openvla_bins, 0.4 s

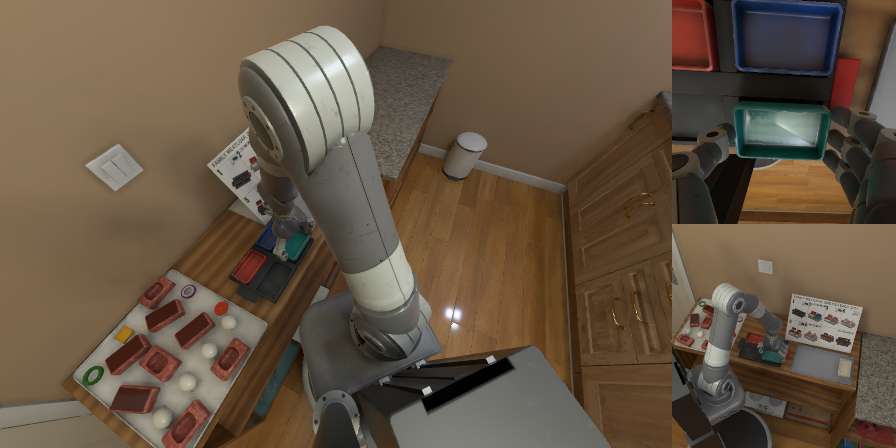R -150 61 829, 0 54 84, 44 -76 48, 107, tips 0 -69 176, 30 62 178, 0 61 178, -30 61 178. Base. Camera 789, 0 -55 -84

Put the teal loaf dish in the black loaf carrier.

128 132 132 145 119 135 155 128 128 128 128 128 128 128 128 128 128 128 128 128 128 128
